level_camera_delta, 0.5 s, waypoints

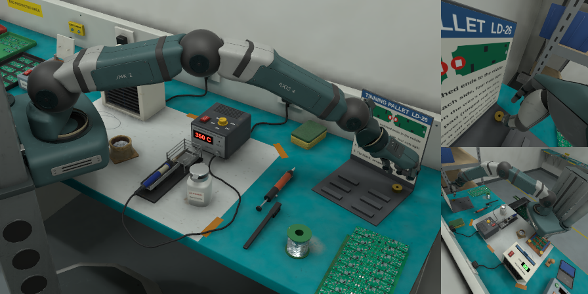R 437 840 1028, 21 92 34, 85 0 -53, 19, tips 15 23 124, 15 70 125, 6 44 74. Base. Camera 917, 0 60 80, 100 0 0

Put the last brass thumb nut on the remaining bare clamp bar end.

R502523500500500500501t500500500i500500500m500500500 B500500500
